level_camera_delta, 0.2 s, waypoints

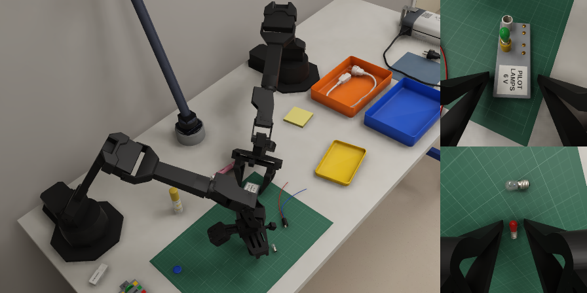R -26 1096 684, 2 100 -1, 27 -1 -96, 28. L -28 1097 902, -25 81 -53, -91 -1 42, 66. Camera 1109, -8 71 70, 99 11 0

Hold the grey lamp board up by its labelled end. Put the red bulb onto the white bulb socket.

R500500500500500500492 L500500500500500500490
